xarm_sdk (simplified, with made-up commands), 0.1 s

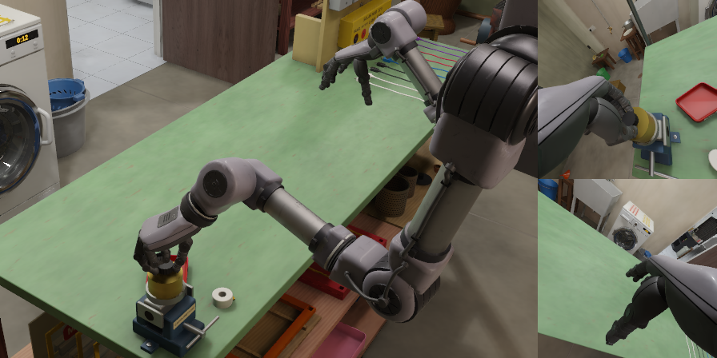R 530 -277 287, 0 0 -100, 100 0 0, 96, tips 15 -12 123, 26 105 124, 5 106 125, -16 106 122, -40 102 103. L 499 326 168, 0 -1 -100, -79 -61 0, 21, tips 14 -28 124, 22 -64 125, 5 -63 125, -12 -42 56, -27 -39 52. Base. Camera -201 990 987, 50 -67 -55, -78 -62 6
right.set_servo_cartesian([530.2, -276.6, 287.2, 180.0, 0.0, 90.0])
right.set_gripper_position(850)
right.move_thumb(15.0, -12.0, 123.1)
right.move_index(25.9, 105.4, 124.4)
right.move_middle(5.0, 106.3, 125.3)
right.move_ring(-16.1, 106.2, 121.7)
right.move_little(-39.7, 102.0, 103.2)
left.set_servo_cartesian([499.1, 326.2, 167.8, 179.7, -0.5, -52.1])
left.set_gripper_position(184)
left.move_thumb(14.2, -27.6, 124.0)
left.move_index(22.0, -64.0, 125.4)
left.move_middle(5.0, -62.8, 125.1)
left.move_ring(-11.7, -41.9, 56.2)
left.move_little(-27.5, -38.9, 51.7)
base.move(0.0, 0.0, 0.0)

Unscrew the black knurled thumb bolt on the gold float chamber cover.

right.set_servo_cartesian([530.3, -276.3, 287.2, 180.0, 0.0, 90.0])
left.set_servo_cartesian([498.9, 325.0, 167.8, 179.8, 0.0, -25.1])
left.set_gripper_position(51)
left.move_thumb(17.8, -47.7, 118.0)
left.move_index(21.0, -52.6, 121.7)
left.move_middle(5.0, -53.5, 121.0)
left.move_ring(-11.6, -42.1, 55.9)
left.move_little(-27.5, -39.9, 50.7)
